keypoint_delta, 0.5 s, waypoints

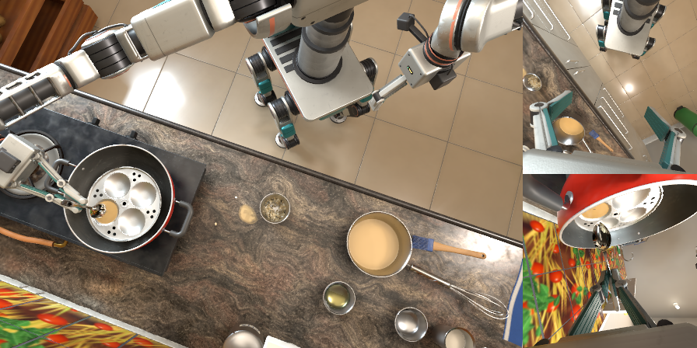R -402 768 89, 80 26 -54, 56 0 83, 8. L 314 778 341, 0 100 0, 90 0 43, 144. Camera 1068, -1 98 19, 100 1 0

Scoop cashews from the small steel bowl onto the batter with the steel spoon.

R473524520507436497503436489 L500500500
